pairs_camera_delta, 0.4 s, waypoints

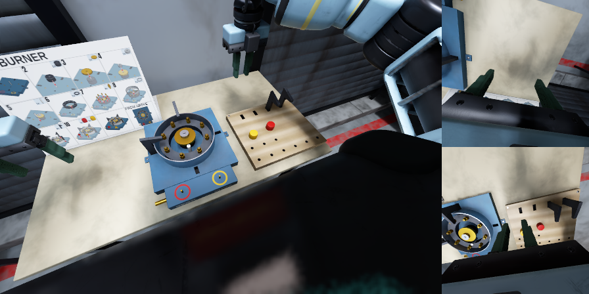R 64 -238 465, 0 53 85, 93 -32 20, 26. L -415 40 345, 0 53 85, -93 31 -19, 87. Base. Head -22 58. Camera 451, 0 -53 -85

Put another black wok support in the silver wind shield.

R: position x=+100 y=-11 z=+16 rotation rx=-0.1 ry=+0.2 rz=-0.1 | L: position x=+0 y=+0 z=+0 | base forward=+0 left=+0 turn_left=+0.0 | head pan=+0.1 tilt=+0.0
